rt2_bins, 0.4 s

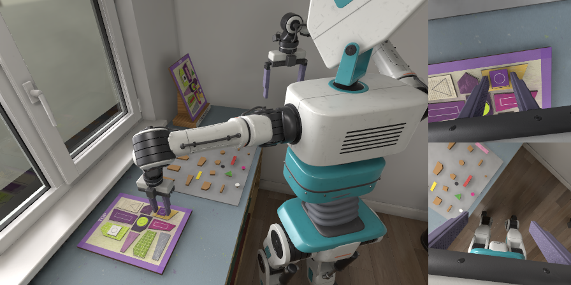R 370 39 1151, 0 0 -100, 0 -100 0, 128. L 189 588 791, 0 0 -100, -49 -87 0, 45. Base. Camera -491 486 1590, 80 -14 -59, -21 -98 -4

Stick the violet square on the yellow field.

0 128 128 128 128 128 128 0 128 128 130 128 128 128 154 128 128 128
